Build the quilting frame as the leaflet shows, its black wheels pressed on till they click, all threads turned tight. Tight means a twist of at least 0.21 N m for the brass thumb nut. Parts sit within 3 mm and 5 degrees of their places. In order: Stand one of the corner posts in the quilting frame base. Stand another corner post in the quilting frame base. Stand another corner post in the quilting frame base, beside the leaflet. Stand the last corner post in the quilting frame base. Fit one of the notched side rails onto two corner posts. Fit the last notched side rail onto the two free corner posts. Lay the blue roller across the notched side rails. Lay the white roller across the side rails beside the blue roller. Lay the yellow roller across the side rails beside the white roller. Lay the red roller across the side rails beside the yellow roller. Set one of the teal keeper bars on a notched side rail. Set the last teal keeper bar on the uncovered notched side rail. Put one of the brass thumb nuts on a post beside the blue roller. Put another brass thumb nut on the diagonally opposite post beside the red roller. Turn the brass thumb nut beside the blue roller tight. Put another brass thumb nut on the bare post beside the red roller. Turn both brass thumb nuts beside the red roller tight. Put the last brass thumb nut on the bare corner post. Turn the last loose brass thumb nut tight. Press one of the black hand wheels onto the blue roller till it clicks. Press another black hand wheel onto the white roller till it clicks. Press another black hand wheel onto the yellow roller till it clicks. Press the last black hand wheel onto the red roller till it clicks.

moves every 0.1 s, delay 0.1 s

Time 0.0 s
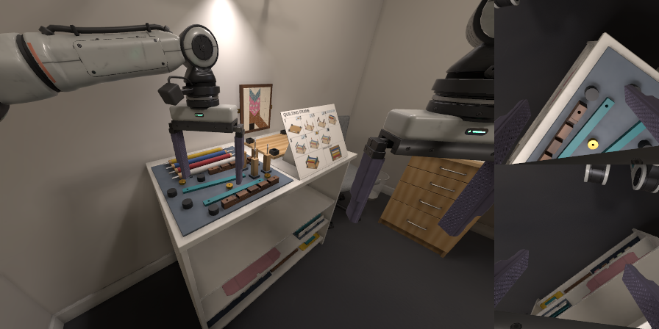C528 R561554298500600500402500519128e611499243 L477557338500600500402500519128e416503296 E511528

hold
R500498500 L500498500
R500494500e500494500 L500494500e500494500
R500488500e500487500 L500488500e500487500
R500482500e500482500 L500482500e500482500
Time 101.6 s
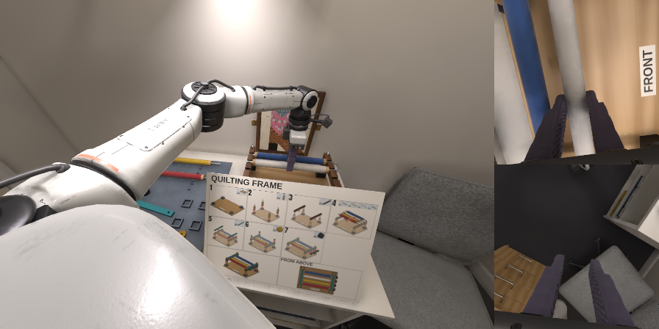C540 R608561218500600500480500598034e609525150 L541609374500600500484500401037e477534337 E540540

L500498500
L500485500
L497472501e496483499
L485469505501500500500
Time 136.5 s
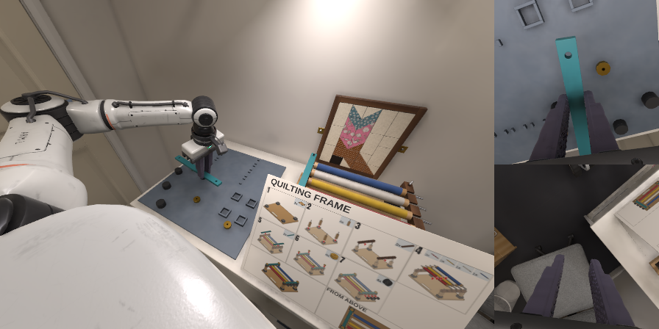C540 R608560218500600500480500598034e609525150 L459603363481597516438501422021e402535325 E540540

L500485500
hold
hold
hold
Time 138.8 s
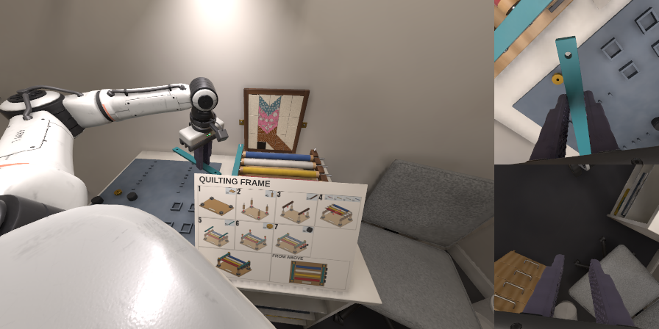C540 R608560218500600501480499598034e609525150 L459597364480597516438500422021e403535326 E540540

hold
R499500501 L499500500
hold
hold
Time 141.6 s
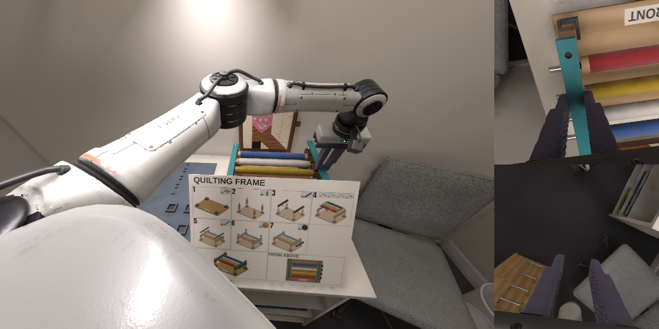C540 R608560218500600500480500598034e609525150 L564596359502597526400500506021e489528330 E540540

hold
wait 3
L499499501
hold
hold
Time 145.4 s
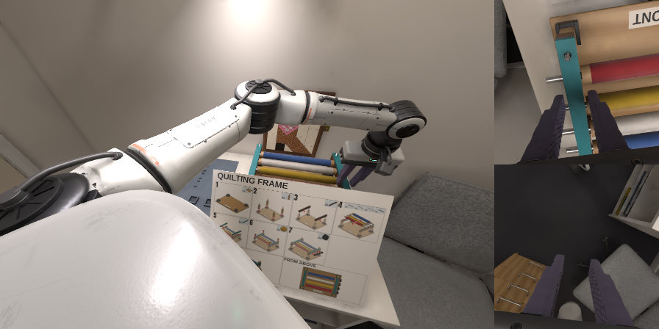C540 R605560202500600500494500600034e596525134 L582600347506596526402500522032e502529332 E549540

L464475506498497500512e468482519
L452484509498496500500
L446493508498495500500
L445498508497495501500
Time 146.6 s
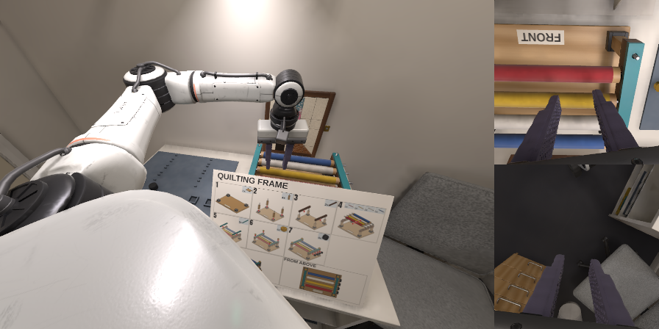C540 R605560202500600501494499600034e596525134 L518594357503598518400503504044e438530346 E549540

L445505509498496501500
L445506508498496501500
L445506508497495501500
L445506508497495500500
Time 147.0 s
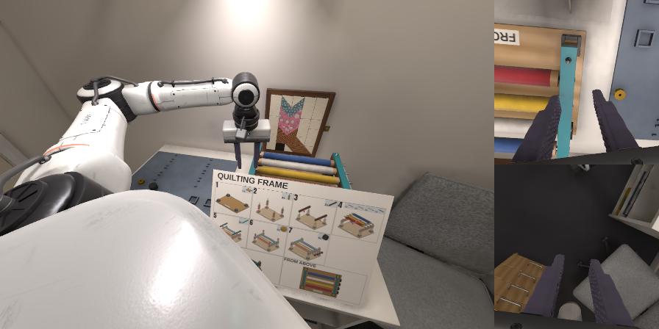C540 R605560202500600501494499600034e596525134 L494596361502599515400502497044e416536338 E549540

L445507509498496500500
L445507509498496501500
L446506508498495501500
L446506508498495501500e473514470
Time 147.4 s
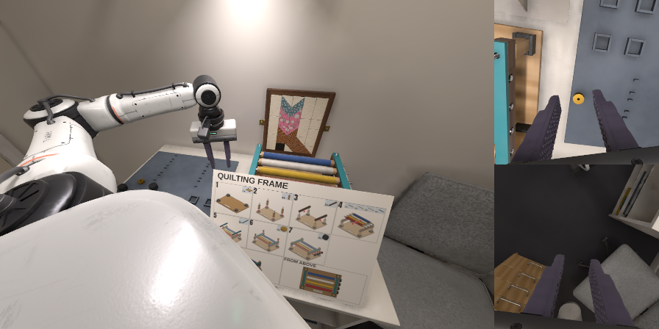C540 R605560202500600501494499600034e596525134 L470599365501599511401503490044e400542324 E549540

L445506509498495501500e477516471
L445506509498496500500
L446506509498496500500
L445506509498495501500
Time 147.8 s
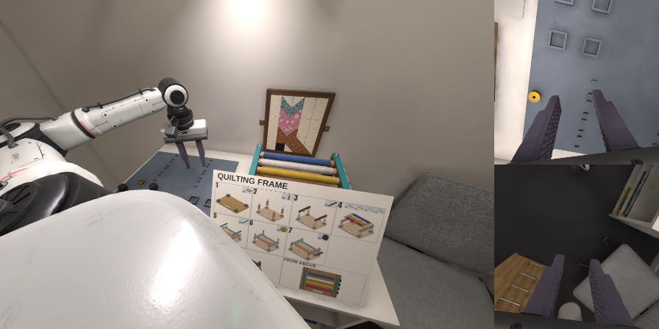C540 R605561202500600501494499600034e596525134 L446602369501600508401503484044e390548311 E549540

L445506508498495501500
L446506508498495501500e491508481
L446507509498496501500
L446508509498496501500
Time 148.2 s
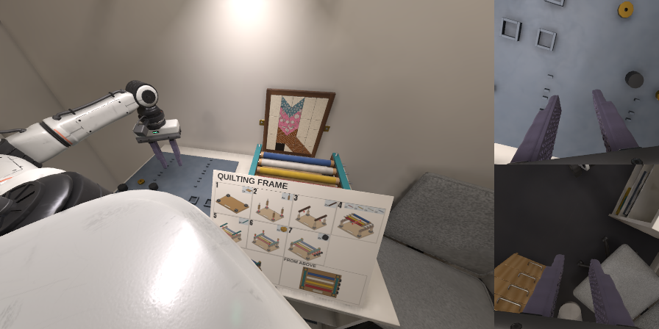C540 R605561202500600501494499600034e596525134 L422604372501600505403502476044e386550304 E549540

L446509509499495501500
L447511509499495500500
L447514509498495500500e500500499
L450520508498496501500e502502504
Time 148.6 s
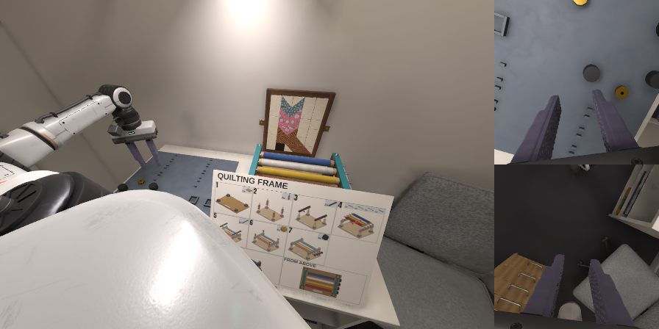C540 R605561202500600501494499600034e596525134 L399609376501600502405501470044e385549302 E549540

L455524508499496501500e503502506
L469525506e503503506
L483522504500499501500
L494514502500499501500
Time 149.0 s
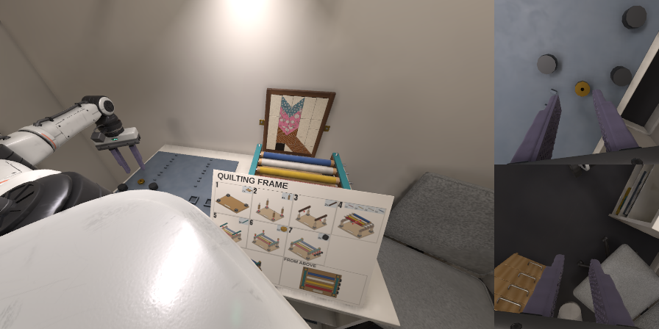C540 R605560202500600501494499600034e596525134 L382619379501600500406501465044e387550304 E549540

hold
hold
hold
hold
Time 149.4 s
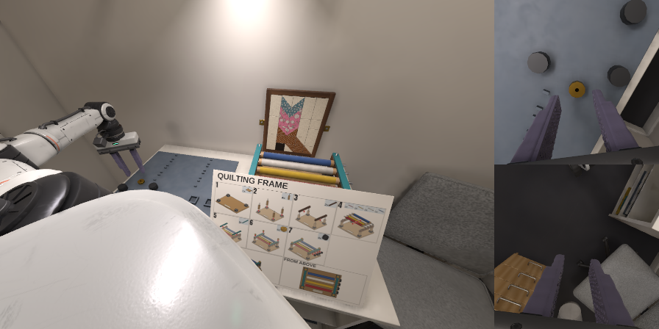C540 R605561202500600500494500600034e596525134 L381621379500600500406500465044e387551304 E549540

hold
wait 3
L501511499
L501521499
L500525500
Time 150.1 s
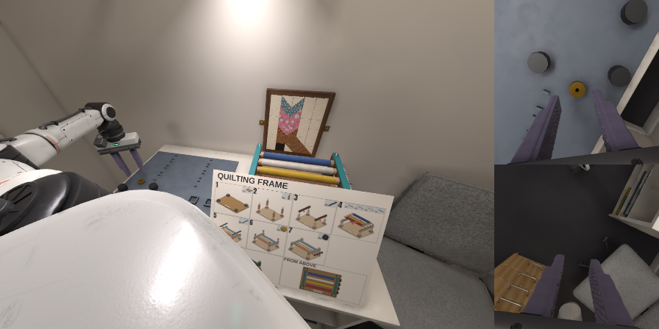C540 R605561202500600500494500600034e596525134 L381624379500600500406500465044e387551304 E549540

L500524501
L500521500
L500516500501500500460
L500510500501500500460
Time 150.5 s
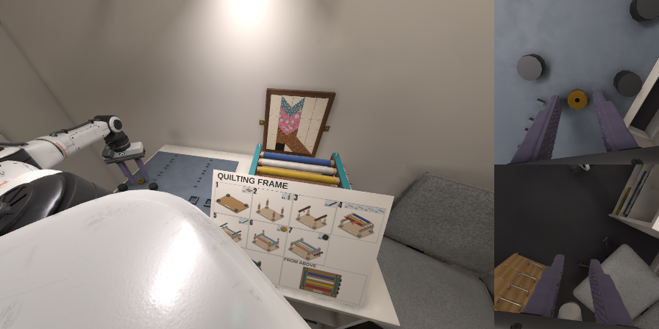C540 R605561202500600500494500600034e596525134 L381634379500600500406500465044e388553305 E549540

L500504500500500500460
hold
L500500500
L500500500500500500473
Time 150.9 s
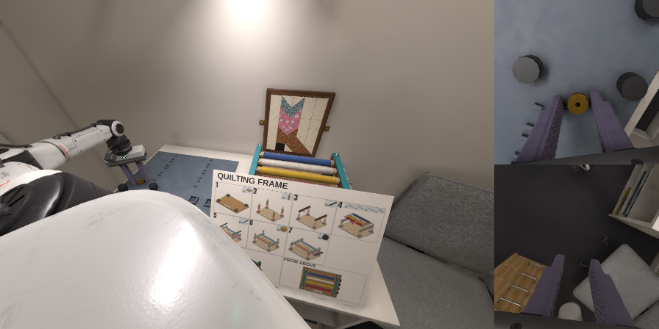C540 R605561202500600500494500600034e596525134 L381636379500600500406500465027e388553306 E549540

hold
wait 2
L504487501
L511474502500501500500
L526471504500504500500e499496500
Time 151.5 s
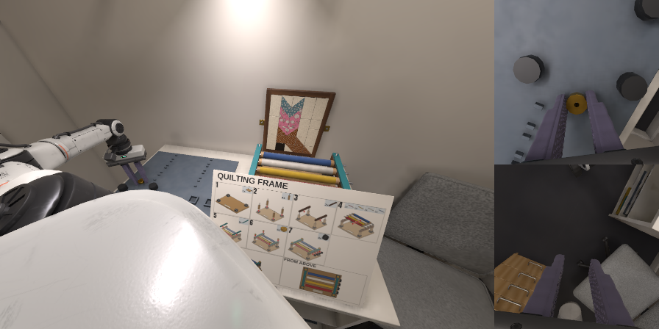C540 R605560202500600500494500600034e596525134 L383632379500600500406500465026e387552305 E549540

L540475507500506500500e502497505
L549479509499506500500e506495513
L552482509499506500500e508494516
L553484509500507499500e509493518
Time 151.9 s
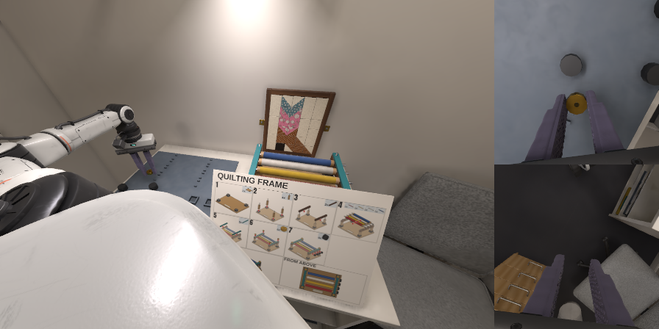C540 R605561202500600500494500600034e596525134 L400622382499600500404499473026e389550309 E549540

L553485510500507499500e511493519
L553485510500507499500e514492523
L553485510500507499500e516490524
L552486509500506500500e519491525
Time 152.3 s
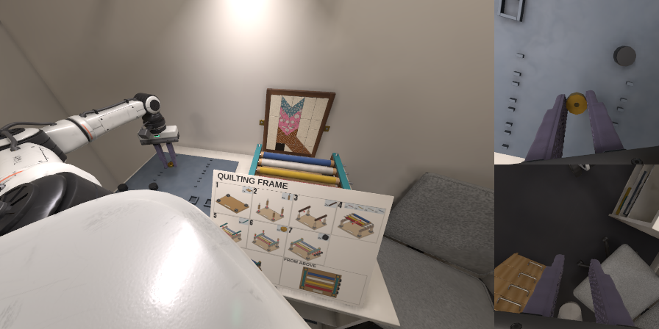C540 R605560202500600500494500600034e596525134 L423615386500600500401500483026e395546319 E549540

L553486509500506500500
L553485510500507499500
L552486510500507499500
L552486510500506500500
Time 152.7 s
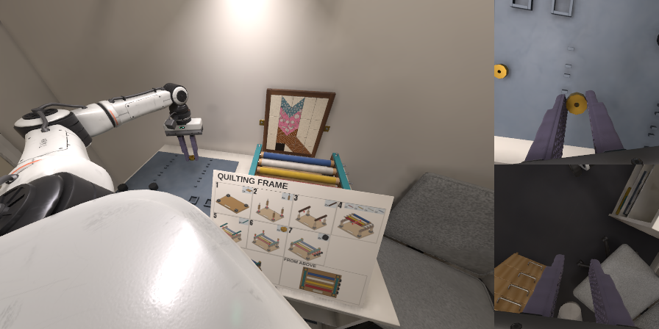C540 R605561202500600500494500600034e596525134 L446609391500600500400500493026e405541330 E549540

L553486509500506500500
L553485510500507499500
L553485510500507499500
L553485510501507500500
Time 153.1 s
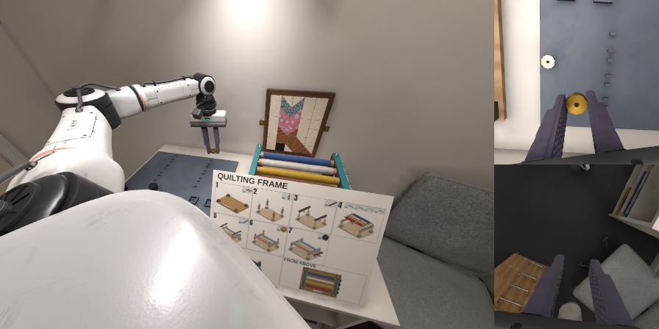C540 R605561202500600500494500600034e596525134 L469603395500600499400500503026e422534340 E549540

L553486510501507500500
L553486510500506500500e546486512
L553487510500506499500e550486510
L553489510501507499500
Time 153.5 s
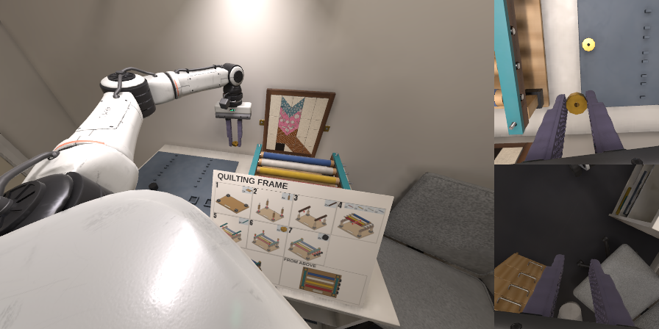C540 R605561202500600500494500600034e596525134 L493597399500600499401500513026e443528347 E549540

L550494509501506500500
L538502507501505500500
L524509505
L511507503500501499500
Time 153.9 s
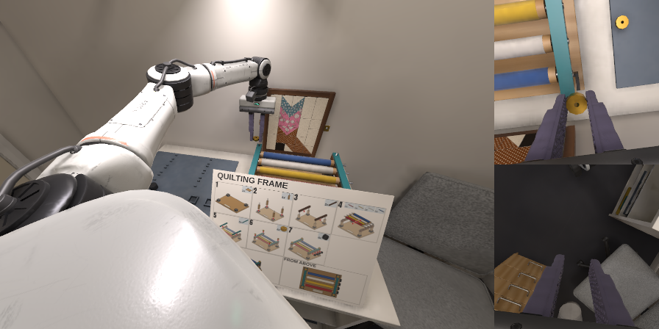C540 R605560202500600500494500600034e596525134 L511595402499600500402500521026e461528348 E549540

hold
L500500500
hold
hold
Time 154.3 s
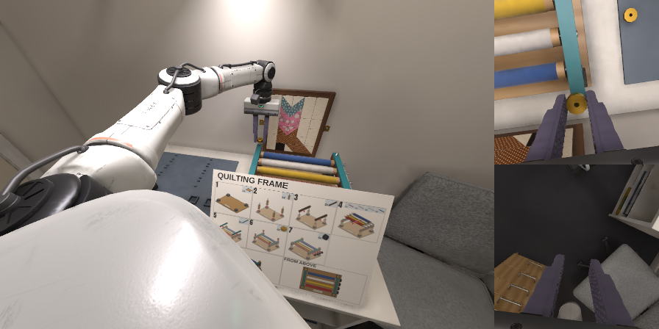C540 R605560202500600500494500600034e596525134 L513597403500600500402500522026e462529348 E549540

L499504500
L499508500
L499510500
L500509500
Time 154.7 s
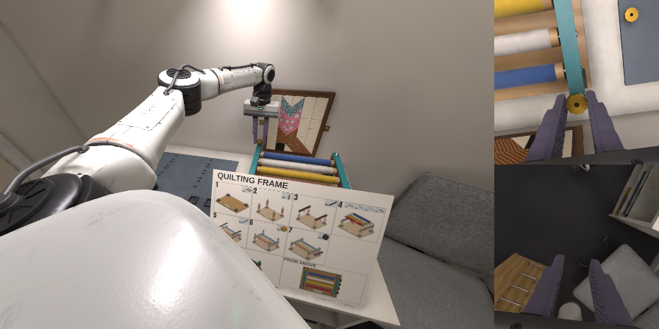C540 R605560202500600500494500600034e596525134 L513599403500600499402500522026e462530348 E549540

L500505500
hold
hold
L500501500500500500511
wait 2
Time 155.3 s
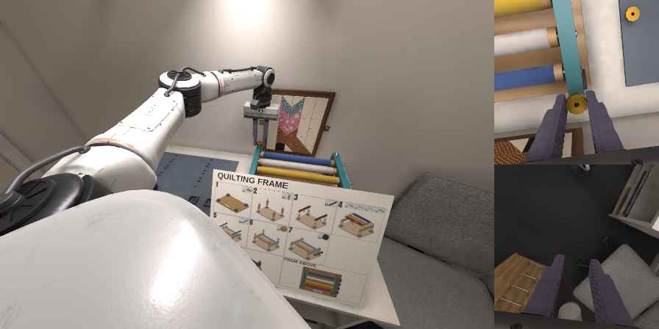C540 R605560202500600501494500600034e596525134 L513601403500600500402500521026e462531348 E549540

hold
L500500500
hold
L499492499
L499479499
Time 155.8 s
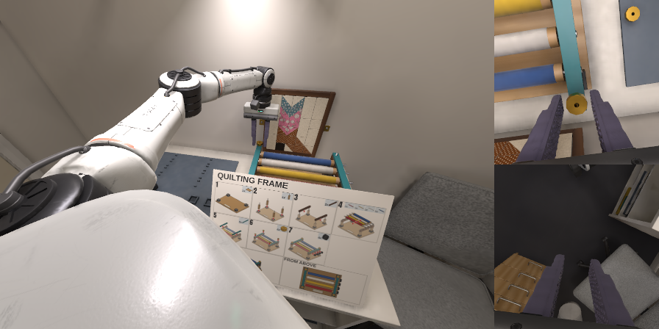C540 R605560202500600500494500600034e596525134 L513601402500600500402500522037e462530348 E549540

L491473494499500500500
L479480485496501501500e477488499
L467491476494501502507
L460501469493500502500
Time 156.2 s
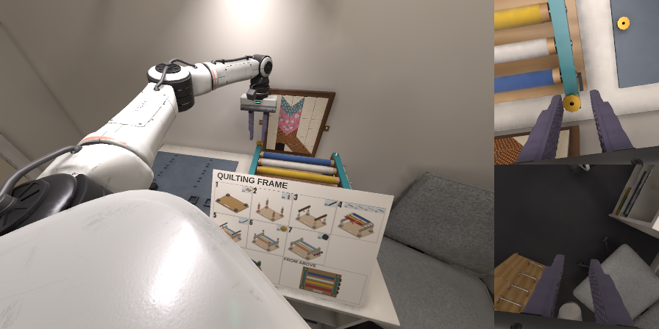C540 R605560202500600501494499600034e596525134 L507592398499600496403500522037e452526347 E549540

L457506464492500502500
L458507461491501502500
L461506458491501502500
L463506456492501502500
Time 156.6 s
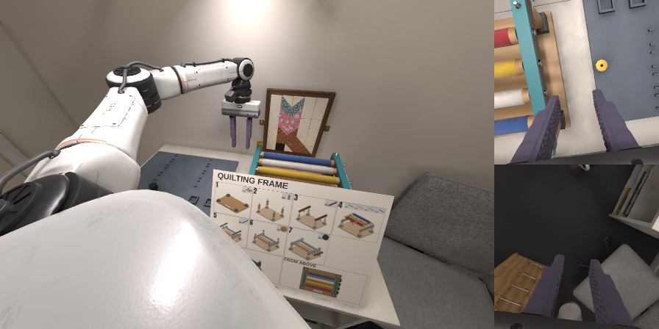C540 R605560202500600500494500600034e596525134 L489594382496599486403500523044e431530344 E549540

L464506455492501502500
L465505454491500502500
L467505453491500502500
L468505452491501502500
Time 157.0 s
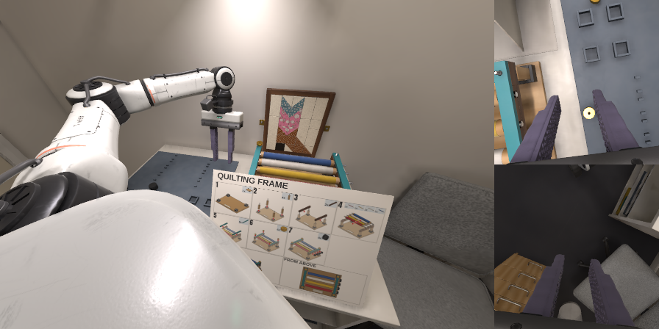C540 R605560202500600500494500600034e596525134 L474596363494597475403500524044e414536336 E549540

L469505451491501502500
L470504451491500502500
L470504451491500502500e474517474
L471504450492501502500e474518472
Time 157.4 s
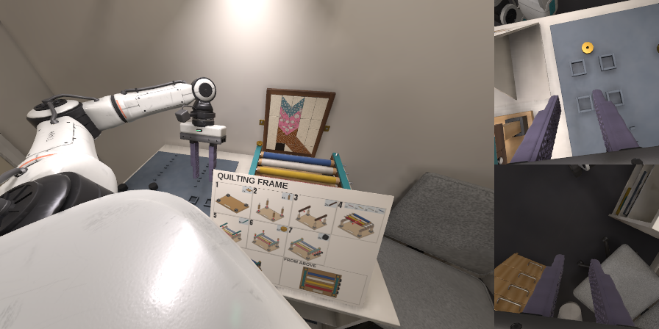C540 R605560202500600500494500600034e596525134 L460598342491593464403500524044e401543326 E549540

L474508452492501502500e476511472
L477514456492501503500e479498475
L483524468493500502500e487491483
L491537484496500501500
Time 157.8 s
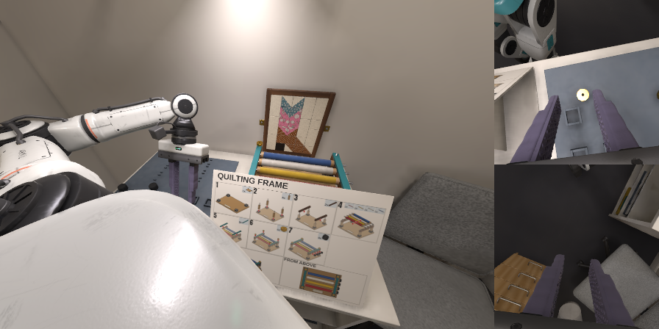C540 R605561202500600500494500600034e596525134 L450603322488588455403500526044e392544315 E549540

L496541495
L499535499499500500500
L500522500
L500510500500500500500
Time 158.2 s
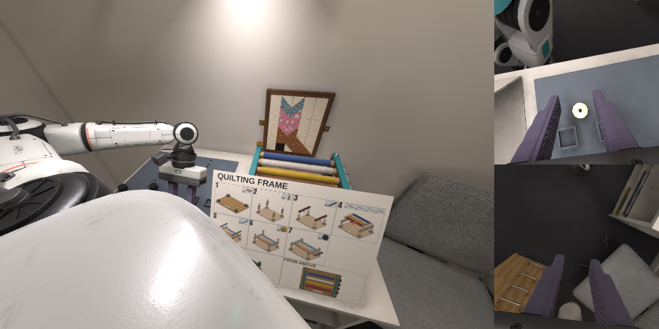C540 R605561202500600500494500600034e596525134 L448619320487586451403500526044e393542316 E549540

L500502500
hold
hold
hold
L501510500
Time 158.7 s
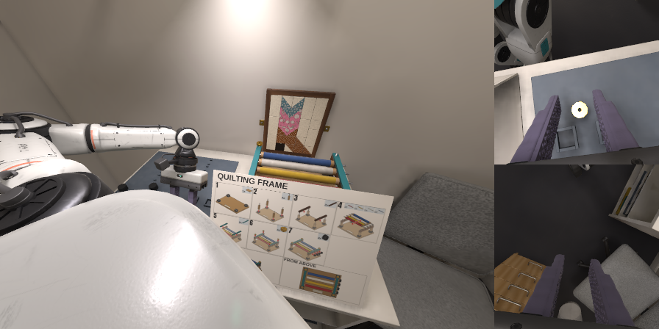C540 R605561202500600500494500600034e596525134 L448620320487587452403500526044e393542317 E549540

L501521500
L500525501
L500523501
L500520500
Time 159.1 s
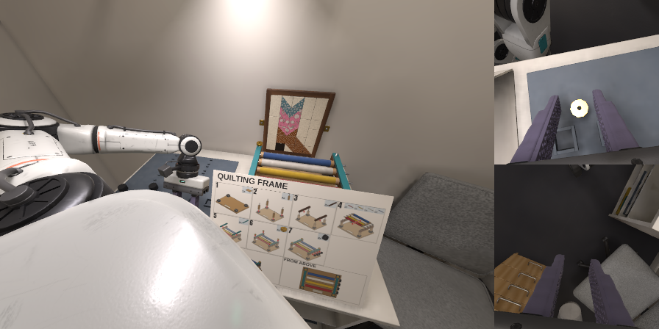C540 R605561202500600500494500600034e596525134 L448629320487586451403500526044e396542320 E549540

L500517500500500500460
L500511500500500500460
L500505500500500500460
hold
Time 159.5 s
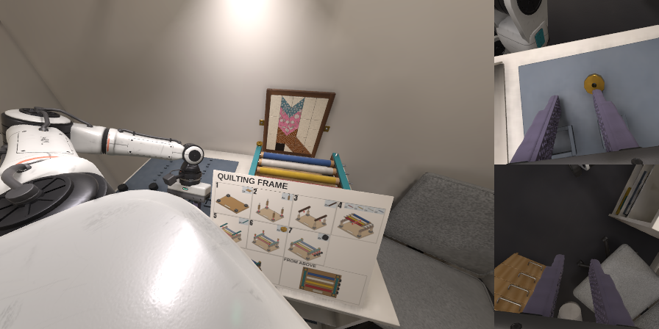C540 R605561202500600500494500600034e596525134 L448635320487586451403500526034e398541322 E549540

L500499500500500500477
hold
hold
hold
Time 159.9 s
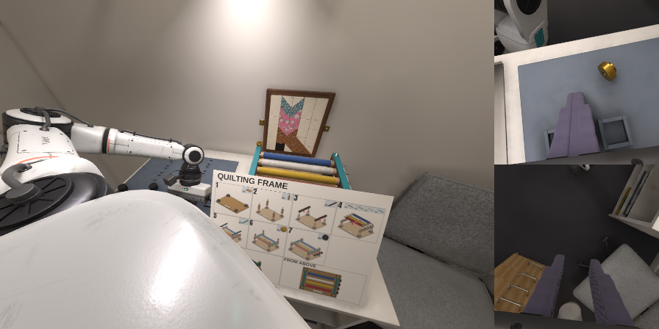C540 R605561202500600500494500600034e596525134 L448635320487586451403500526000e398541322 E549540

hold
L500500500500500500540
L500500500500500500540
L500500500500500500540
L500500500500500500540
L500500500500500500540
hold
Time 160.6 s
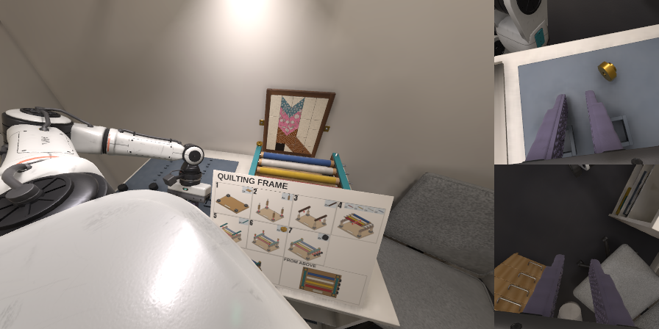C540 R605561202500600500494500600034e596525134 L448635320487586451403500526044e398541322 E549540

hold
hold
L500492500
L500477500e490504488
L502469507502499499500e489504487
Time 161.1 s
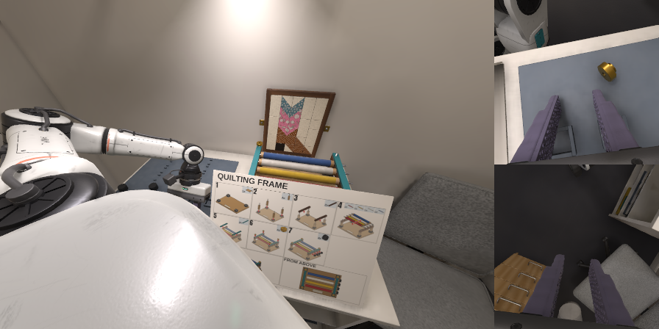C540 R605561202500600500494500600034e596525134 L448632320487586451403500526044e396542320 E549540

L505471521505497499500
L508479535508495500500
L512488548510494499500
L515494555512493499500
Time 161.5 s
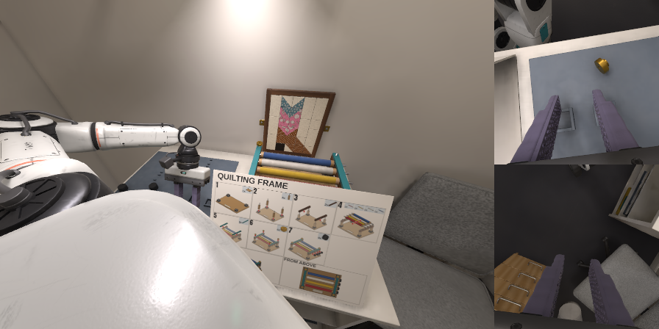C540 R605561202500600500494500600034e596525134 L451621331491591459402499520044e396542320 E549540

L516496557512493499500
L517497556513493499500
L520497555513493499500
L523496553513493499500
